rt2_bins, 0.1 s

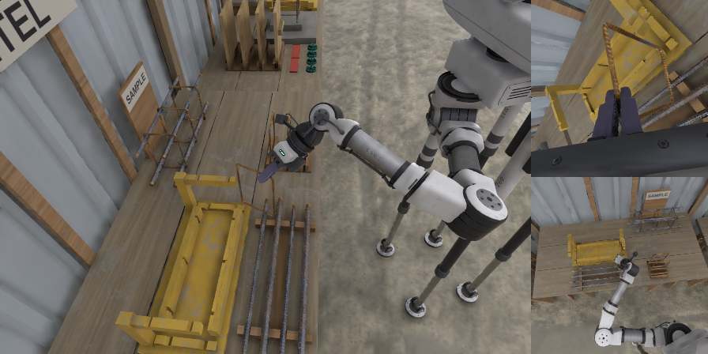R 789 56 225, 72 3 -69, -55 -59 -59, 5. Base. Camera 857 624 873, -9 -66 -75, -98 20 -7

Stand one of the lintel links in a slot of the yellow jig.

0 145 125 128 129 127 144 255 128 128 128
